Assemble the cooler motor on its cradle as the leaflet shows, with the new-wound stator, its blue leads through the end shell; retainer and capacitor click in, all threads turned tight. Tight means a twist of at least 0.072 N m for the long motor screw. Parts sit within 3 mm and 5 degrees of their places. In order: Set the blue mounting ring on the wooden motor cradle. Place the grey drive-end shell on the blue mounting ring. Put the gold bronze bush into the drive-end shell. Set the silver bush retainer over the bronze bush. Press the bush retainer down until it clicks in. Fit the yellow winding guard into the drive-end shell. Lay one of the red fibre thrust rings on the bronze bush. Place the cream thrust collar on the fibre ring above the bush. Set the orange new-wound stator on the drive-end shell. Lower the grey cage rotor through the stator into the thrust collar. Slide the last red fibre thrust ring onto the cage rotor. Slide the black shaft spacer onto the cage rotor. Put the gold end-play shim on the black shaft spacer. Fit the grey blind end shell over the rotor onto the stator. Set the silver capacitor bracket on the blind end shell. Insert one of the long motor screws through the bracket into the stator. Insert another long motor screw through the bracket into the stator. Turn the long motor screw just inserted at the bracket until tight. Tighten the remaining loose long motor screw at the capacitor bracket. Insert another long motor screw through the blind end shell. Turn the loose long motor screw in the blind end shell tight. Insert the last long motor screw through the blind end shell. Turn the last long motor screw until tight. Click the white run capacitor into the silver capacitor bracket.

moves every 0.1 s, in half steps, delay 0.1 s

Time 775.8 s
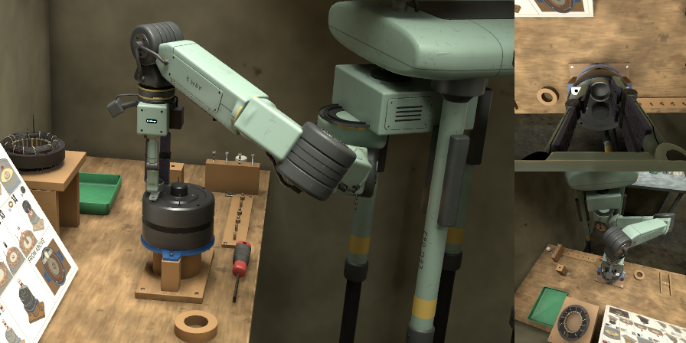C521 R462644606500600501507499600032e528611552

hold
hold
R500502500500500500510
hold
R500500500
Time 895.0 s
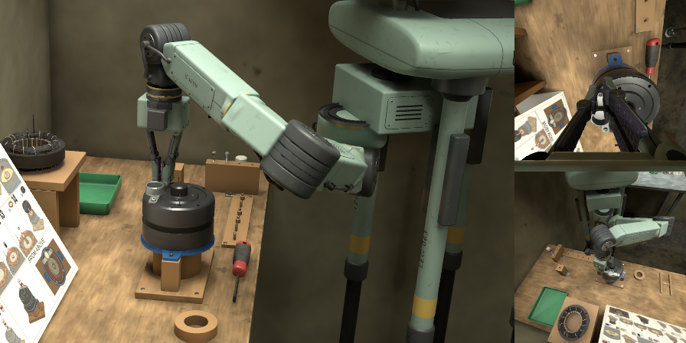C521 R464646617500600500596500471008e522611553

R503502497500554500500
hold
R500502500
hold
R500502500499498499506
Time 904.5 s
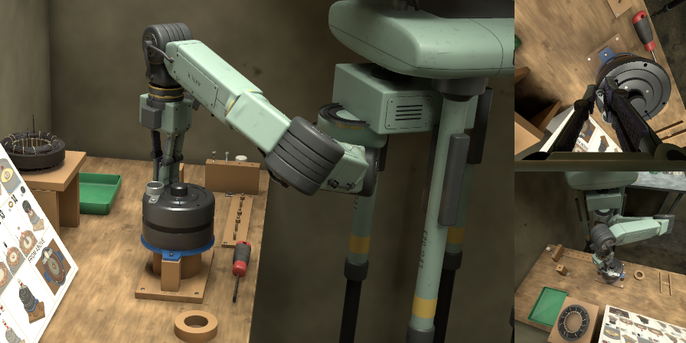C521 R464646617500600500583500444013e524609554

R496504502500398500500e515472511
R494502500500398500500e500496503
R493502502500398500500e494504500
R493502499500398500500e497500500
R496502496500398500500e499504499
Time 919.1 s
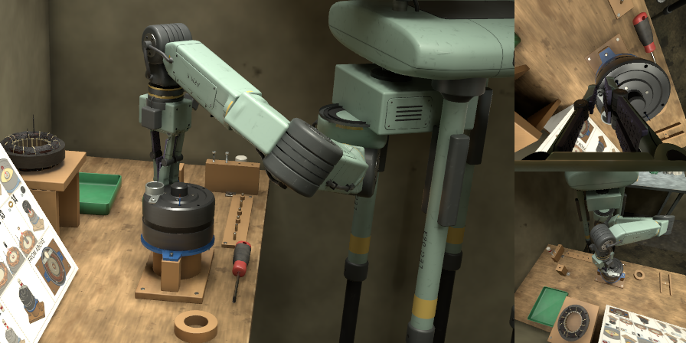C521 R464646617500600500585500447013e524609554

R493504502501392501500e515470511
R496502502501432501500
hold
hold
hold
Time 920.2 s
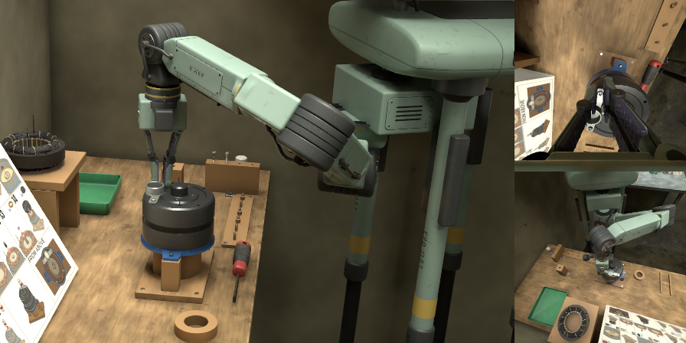C521 R463646617500600499598500517008e527601556

hold
hold
hold
hold
R501504501503520500500
R501504501501550499500
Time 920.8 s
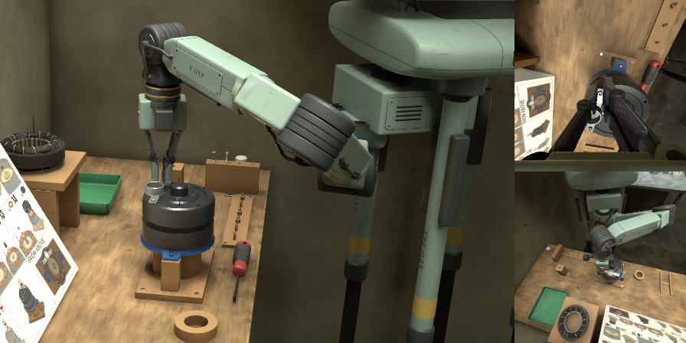C521 R463646617500600499599500516007e527601556

R504506501500572500500
R504506501500580500500
R503506500501582499500e484538488
R504506498501582499500e497516494
R503506497500564500500
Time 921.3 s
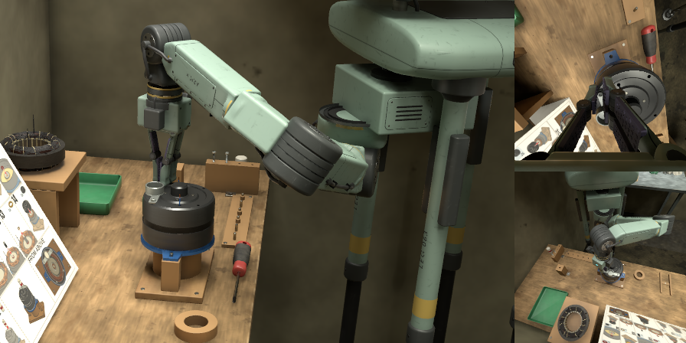C521 R464646617500600500588500453008e523610554

R501506499500532500500
hold
hold
R500504500500502500510
R497504500500494500506
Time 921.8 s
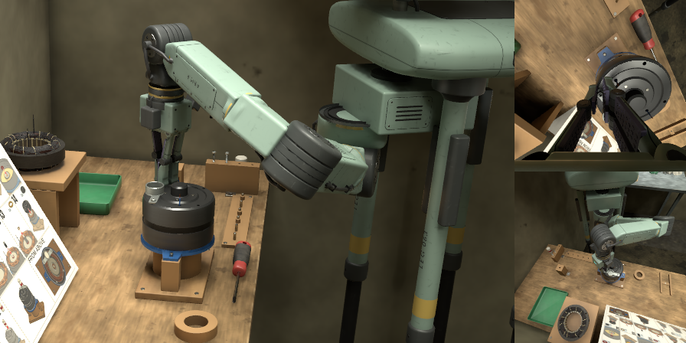C521 R465646617500600500576500436007e523612553

R496504502500454500500
R494504503500410500500e529448513
R493504502500386500500e525450514
R493504502500390500500e514472508
R496504502501430501500
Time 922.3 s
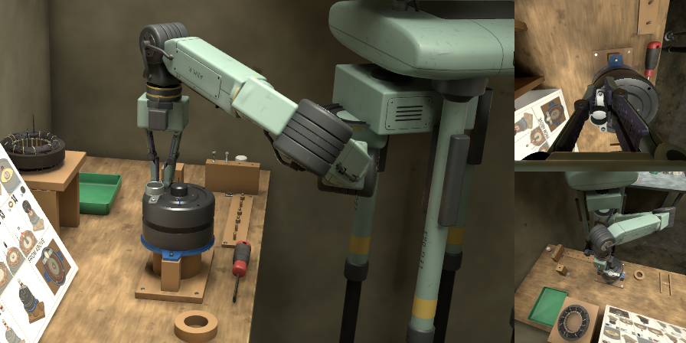C521 R464646617500600499600500496013e526603556

hold
R499504501
hold
R499504501501500499486
hold
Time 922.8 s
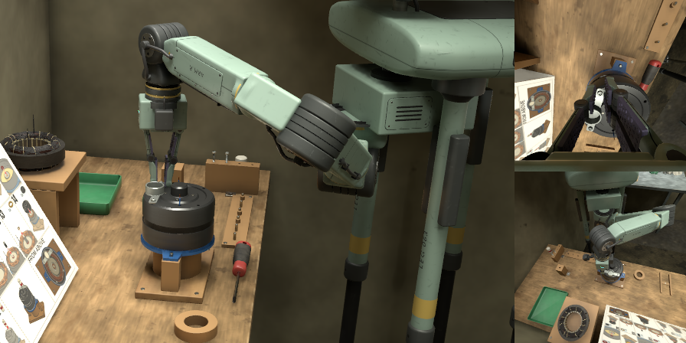C521 R463646617500600500599500517013e527601556

R499504501501502501500
hold
hold
hold
hold
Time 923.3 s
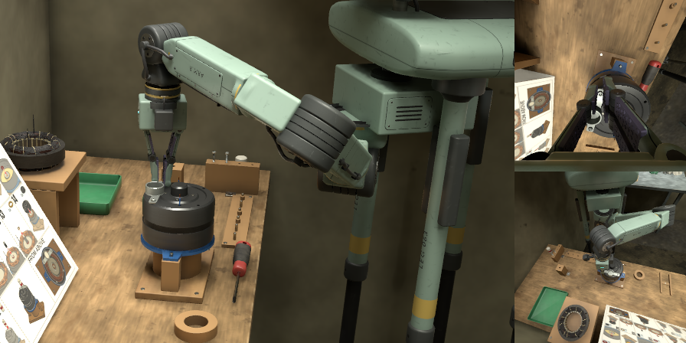C521 R463646617500600500599500517008e527602556

hold
R499504501500506500500
R501504501500534500500
R503506500500564500500
R503506500500578500500
R503506500500580500500
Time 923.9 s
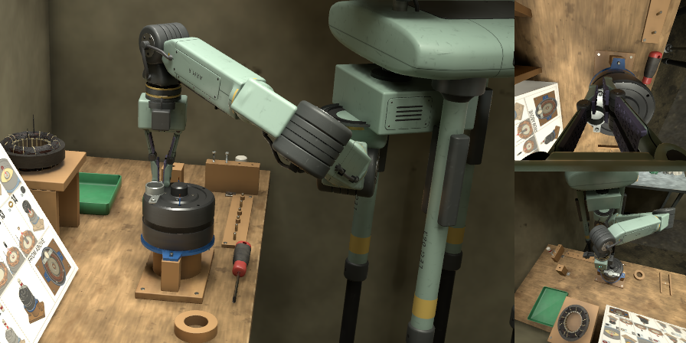C521 R464646618500600500600500494007e525605555

R503506500501580499500e484534491
R503506497501576499500e500512494
R501506499500548500500
R499506499500520500500
hold
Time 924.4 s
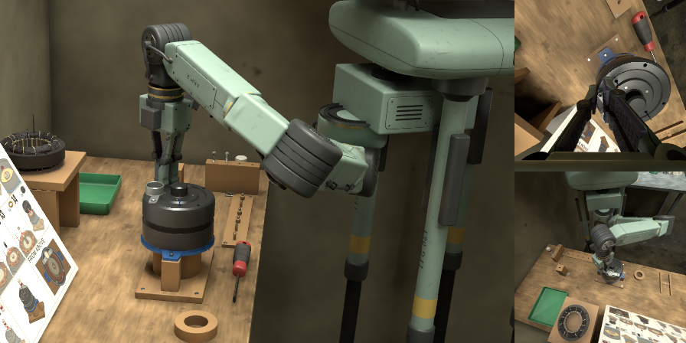C521 R465646617500600500578500437007e523611553

hold
R499504499500500500510
R497504500500492500506
R496504502500454500500
R496504502500410500500e530450511
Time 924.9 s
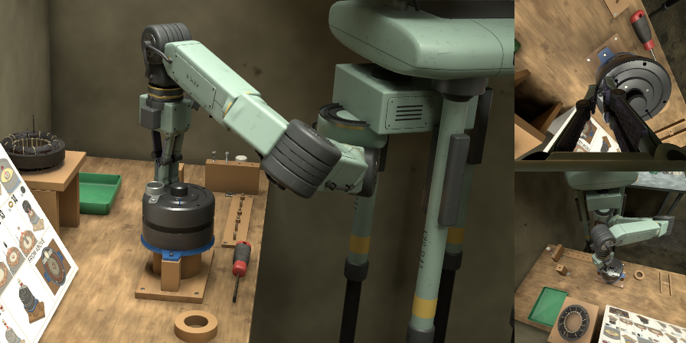C521 R464646617500600500578500437012e523611554

R496504502500388500500e529452513
R493504502501392501500e516472509
R494504500501432501500
R499504501500474500500
hold
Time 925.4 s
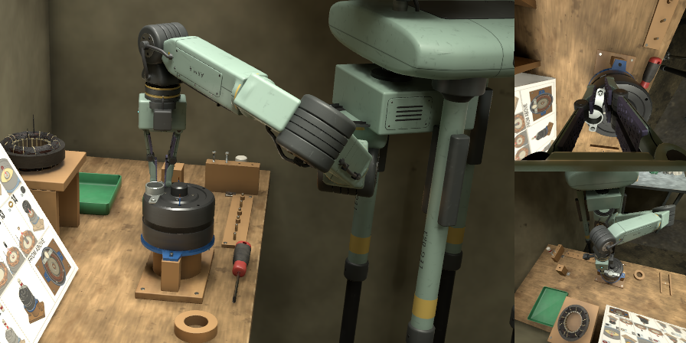C521 R463646617500600500599500515013e528601556

hold
R499504501501502501493
R497504503501502501493
R497504503501500501494
R499504501500500500491
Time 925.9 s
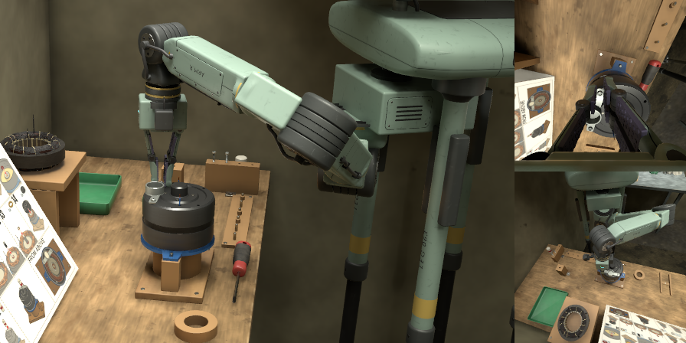C521 R463646617500600500599500517009e528601557

hold
hold
hold
hold
R499504501501508501500
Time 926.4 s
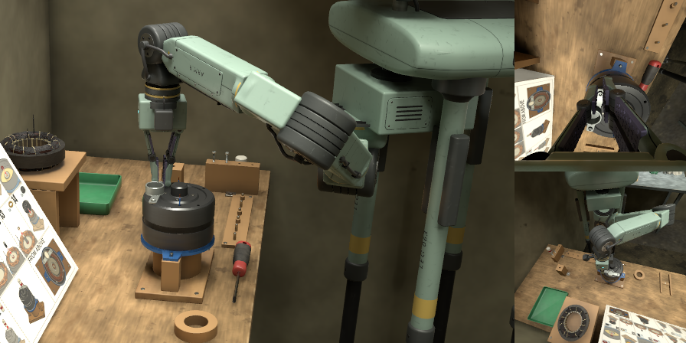C521 R463646617500600499598500517007e528601557

R501504501501534501500
R501506501500562500500
R503506500501576499500
R503506500501582499500
R503506497500582500500e483538489
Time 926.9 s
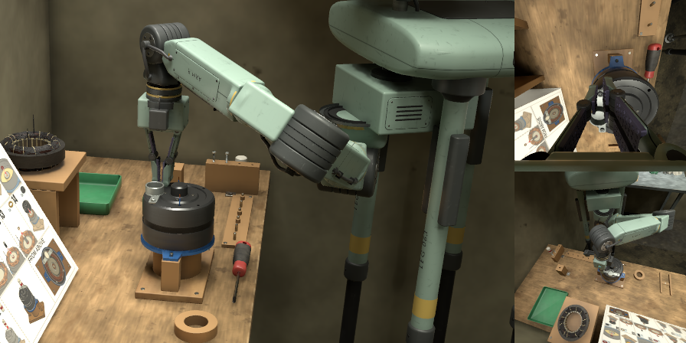C521 R464646618500600500598500481008e524607555

R503506497500574500500e498512496
R501506499500548500500
hold
hold
hold
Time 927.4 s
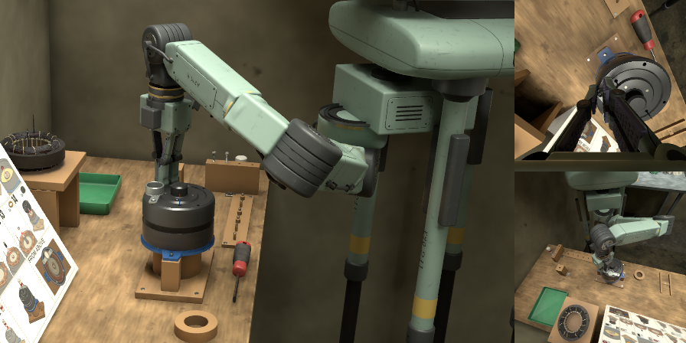C521 R465646617500600500577500436007e523611553

R499506499500504500510
R497504500500496500506
R494504500501454499500
R494504500501408499500e529448513
R494504500500386500500e525456512
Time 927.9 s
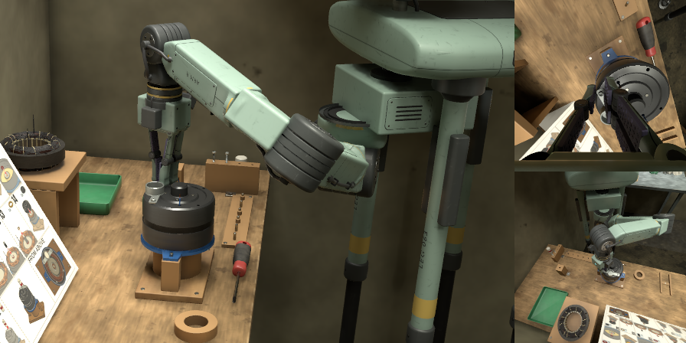C521 R464646617501600500590499455013e523609554

R494504503501392501500e514474508
R496504502501434501500
R499504501500474500500
R499504501
hold
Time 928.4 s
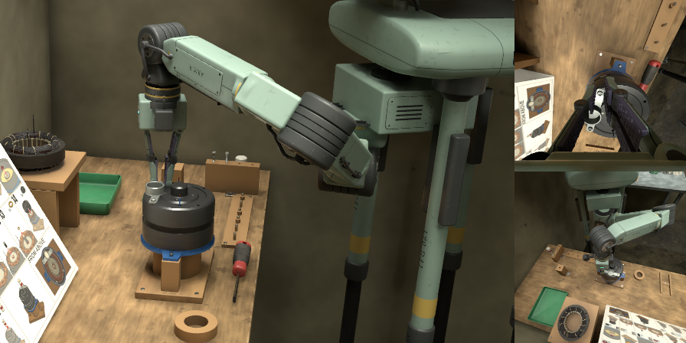C521 R463646617501600500598499517013e528601556

R499500501501502501504
R499484501
R499466501
R502458507500498500500
R506464517500494500500e485496508
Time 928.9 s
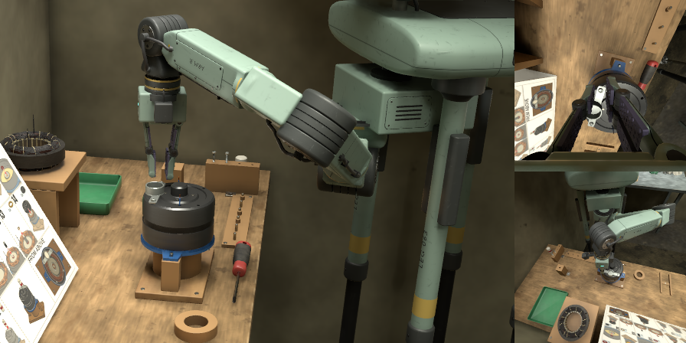C521 R463641618500600500599500517018e528600557

R513478542500484500500e472502510
R520494564500474500500e464498516
R520500564500474500500e463498517
R518502554500478500500e470496515
R518510554500478500500e462504514
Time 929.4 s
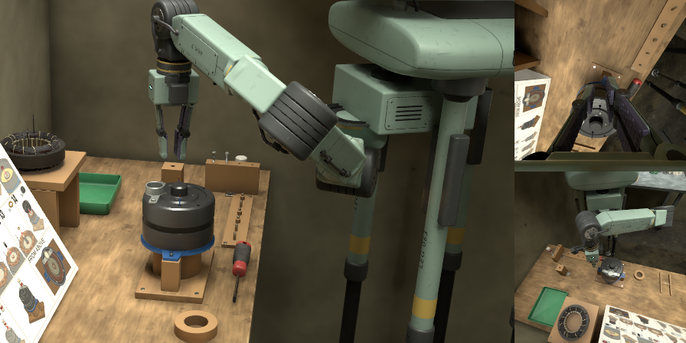C521 R467637631500600500594500535018e521598560

R523516567500472500500e446514518
R526522581501466499500e439508528
R531526593501462499500e430506541
R534526602500458500500e417512552
R533526601500458500500e414516562
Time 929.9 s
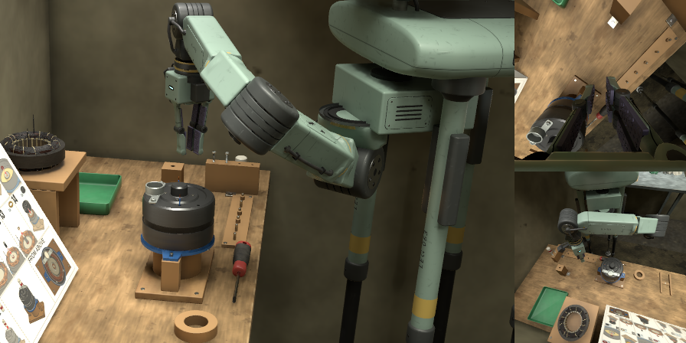C521 R474643652500600500579500561018e506599568

R533526601503458500500e421510569
R533528601503458500500e421514577
R533526601501458501500e419522588
R531526599500458500500e429518595
R533526601501458499500e439514599
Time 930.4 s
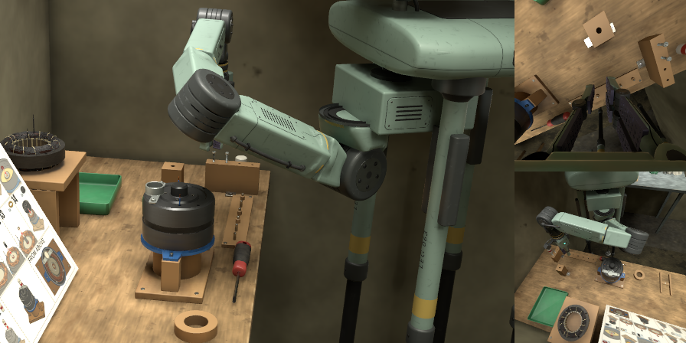C521 R483650680500600499549501587018e483603588

R533526601503458500500e446516603
R534526602503458500500e455516608
R531526596501460501500e462524606
R525520577501468501500e477516585
R518516557503476500500e491502560
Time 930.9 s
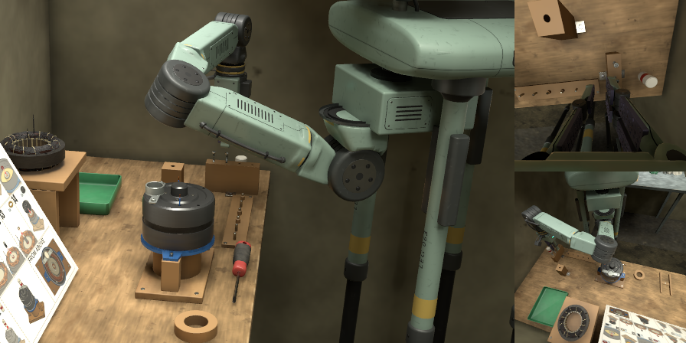C521 R492657706500600499514501599018e470607618

R507508528
hold
R497500500
hold
hold
hold
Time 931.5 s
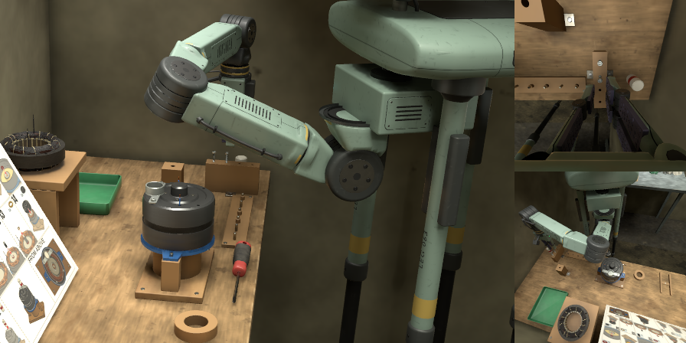C521 R493658712500600500507500600018e468607625

hold
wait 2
R500514500
R500528500500498500500
R500532500
R500526500
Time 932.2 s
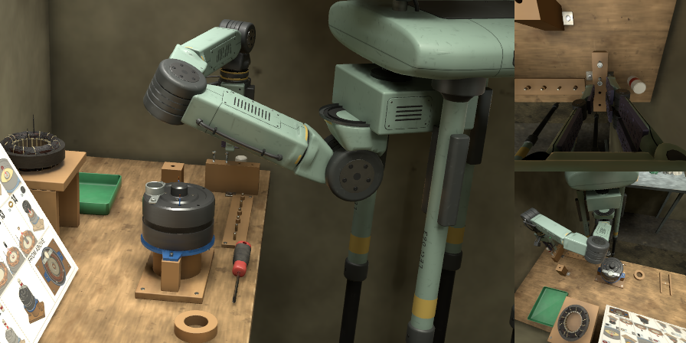C521 R493662712500600500506500600018e468608625

R500514500
hold
hold
R500500500500500500482
hold
hold
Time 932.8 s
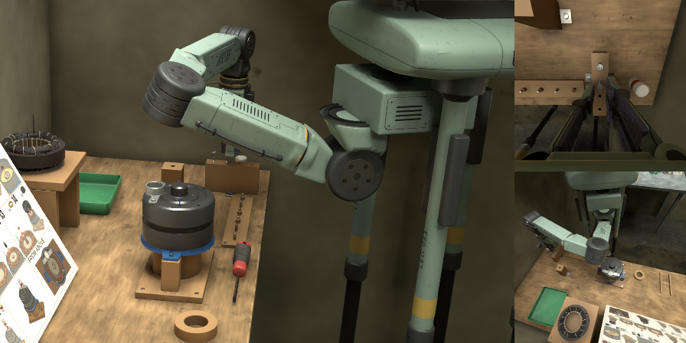C521 R493665712500600500506500600017e467610625

hold
hold
hold
hold
hold
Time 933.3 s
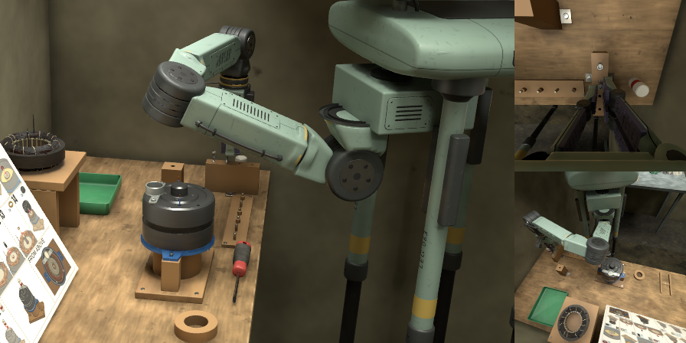C521 R493665712500600500506500600008e467610625

R500476500
R500450500
R500436500
R500436500
R500434500e510478507
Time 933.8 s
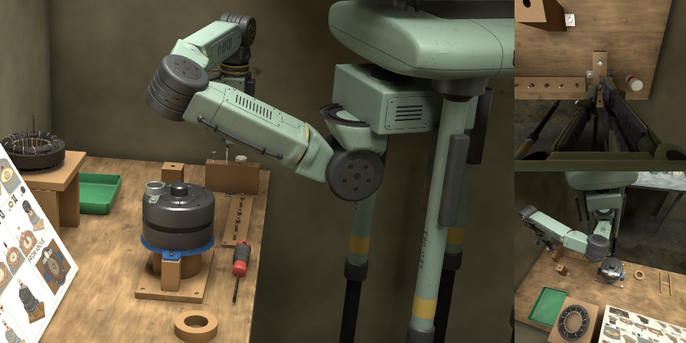C521 R493656712500600501506499600008e469606625

R500434497
R498446485497492500500
R496460466497482500500
R492468438500468500500
R489468411500454500500
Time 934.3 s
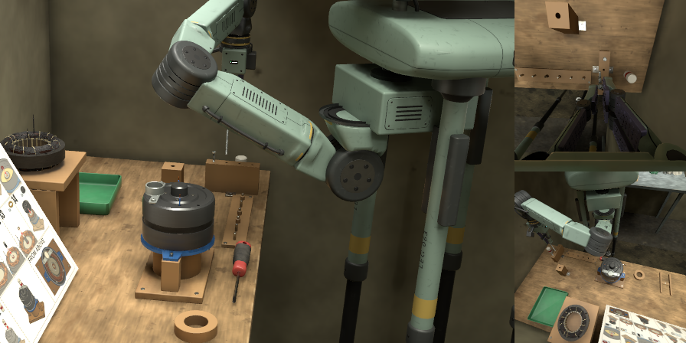C521 R493641708500600500500500600008e473599623

R490470396500446500500e536488395
R490470396499444499500e544492396
R488470394499444499500e554494397
R488468394499444499500e561496401
R488468392499444499500e567498407
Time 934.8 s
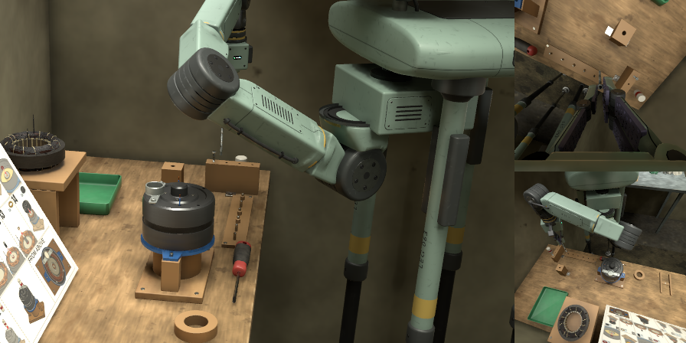C521 R490632682500600501453499588008e484596595

R487470393499444499500e570502412
R488470392497442500500e576504417
R488468392497442500500
R488468394499444499500
R487468393499444499500
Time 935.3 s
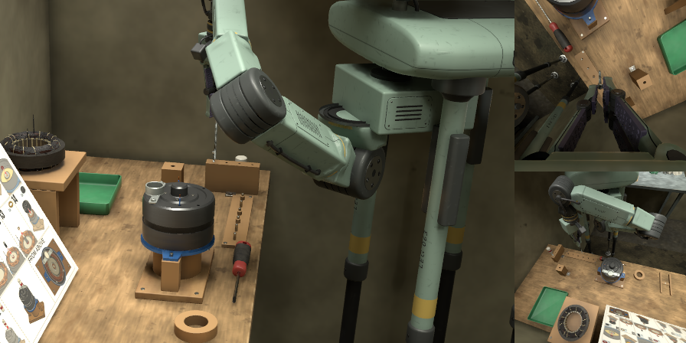C521 R487623653499600501415499553008e504597571

R487470393499444499500e598494452
R488470394499444499500e607484463
R490476410497452500500
R490486425497462500500
R492504444499470501500e555496488
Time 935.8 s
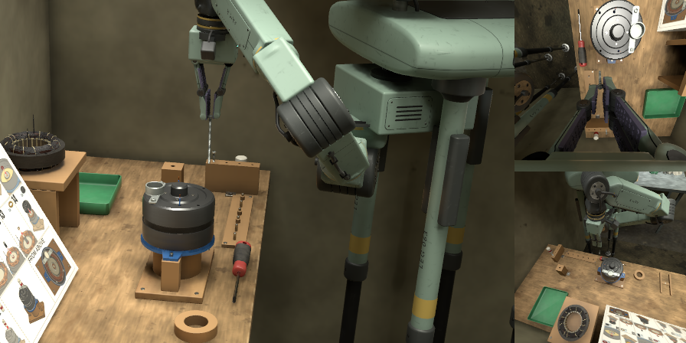C521 R484616626500600501400500505008e529596559

R494518459500478500500e558490493
R498532479e538498494
R498540493499496501500e517512491
R499528499
R500510500
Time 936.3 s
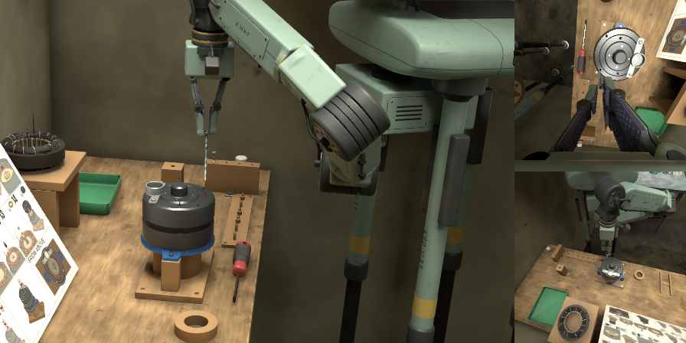C521 R483621617500600500401500489008e540596556

hold
hold
hold
R500504500
R500510500
R499512501
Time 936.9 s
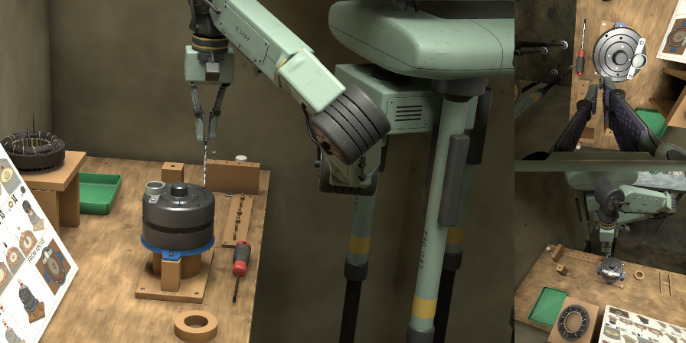C521 R483623617499600500401499488008e540597556

R499508501
R500504500
hold
hold
hold
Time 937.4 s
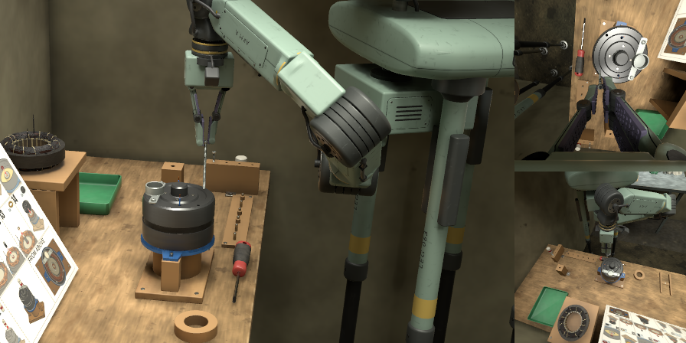C521 R483625617499600500401499488008e540598555

R500518500
R500538500
R501550499
R501550499501500501500
R500548500
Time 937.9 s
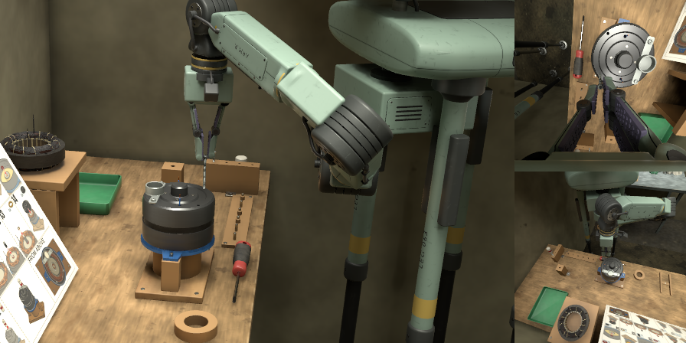C521 R483633617499600500401499489008e541601554

R500546500501500499500e497524489
R500540500e494522492
R500534500
R500524500
R500516500
